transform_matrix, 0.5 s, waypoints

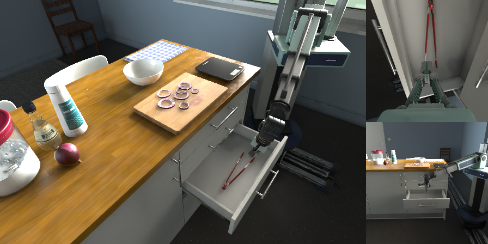R 638 -290 641, -12 -19 -97, -52 -82 23, 0. Base. Camera 1369 -506 1493, -74 -12 -67, -12 99 -4
matrix: 0.843 -0.523 -0.123 0.638 -0.537 -0.822 -0.190 -0.290 -0.001 0.226 -0.974 0.641; gripper: 0.000
base: 0.000 0.000 0.000

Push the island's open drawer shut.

matrix: 0.839 -0.441 -0.318 0.704 -0.544 -0.678 -0.494 -0.188 0.002 0.588 -0.809 0.634
